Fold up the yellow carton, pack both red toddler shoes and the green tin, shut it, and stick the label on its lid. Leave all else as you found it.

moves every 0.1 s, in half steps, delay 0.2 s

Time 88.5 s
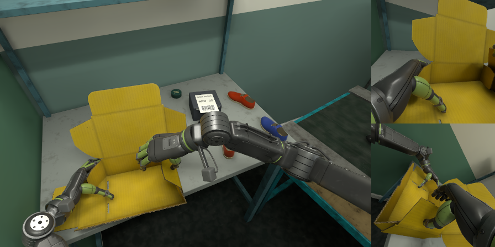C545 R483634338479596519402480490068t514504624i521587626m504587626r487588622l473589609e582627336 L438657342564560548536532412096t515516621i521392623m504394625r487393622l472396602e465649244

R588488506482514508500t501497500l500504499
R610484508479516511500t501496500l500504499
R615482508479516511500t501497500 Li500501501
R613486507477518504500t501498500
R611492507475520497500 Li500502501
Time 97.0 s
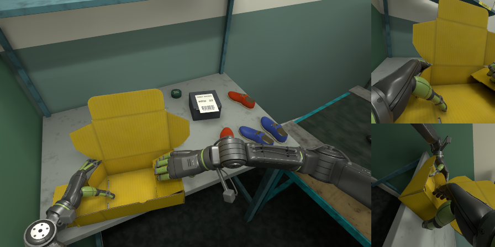C545 R494652343472587540406483471081t515499625i521595625m504594625r487595622l472596607e601631337 L438655341562556556535544417096t518515621i521394624m504394625r487393622l472396602e468651243

hold
hold
R500502504499500497500t500504500i500501500m500495500r500495500l500496502
R501504509
R500506506497500497500t500504500i500501500m500495500r500495500 Lt490501499
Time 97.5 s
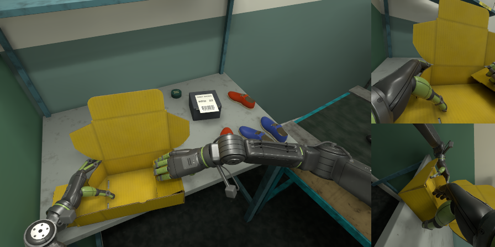C545 R493652343469586540408483465081t515499625i521595626m504594625r487595622l472596607e602629338 L438655341562555556535544417096t518515621i521393624m504394625r487393622l472396602e468651243

R497506501495500496500t500504500m500495500r500495500l500495501 Li500503501
R496506500t500504500m500495500r500495500l500493501
R496506499497502497500t500504500i500501500m500495500r500495500l500494501
R496506499495502496500t500504500i500501500m500501500r500495500l500495500
R496504499t500504500r500495500l500495500
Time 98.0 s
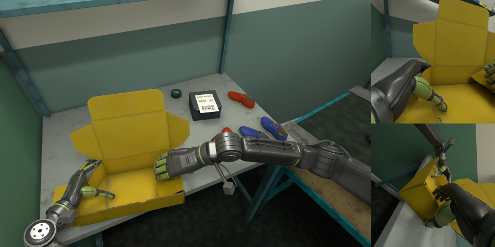C545 R492654345471588538408484465071t515506625i521597626m504587625r487586622l472586609e601628339 L438655341562555556535544417096t518515621i521395624m504394625r487393622l472396602e468651243

R496504500497500497500t500504500r500495500 Lt491500498
R496506499495500496500t500504500r500495500l500496500
R498506499t500504500r500495500l500495500
R502504501496502499500t500504500r500495500 Lt493502499i501501500
R506504502495502496500t500504500r500495500l500496500 Lt492502499
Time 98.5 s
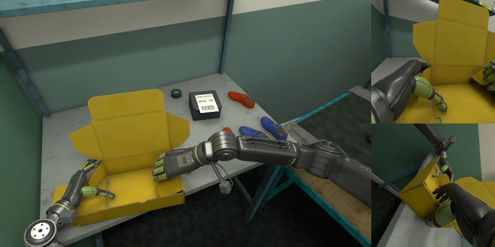C545 R491656344474590534407485467067t515511625i521598626m504589625r487579622l472579609e599628339 L438655341562556556535544417096t518515621i521394624m504394625r487393622l472396602e468651243

R506506502t501506500i500497501m500498500r500512500l500509501 Li500502500
R506506502497500497500l500514500 Lt492502499i500503501
R507506503495500496500t501505499i500496500m500497499r500509500l501511499
R507504503495502496500i500496500m500496500 Li500504501
R506504502496502499500i500496500m500495500l500499500 Li500504501
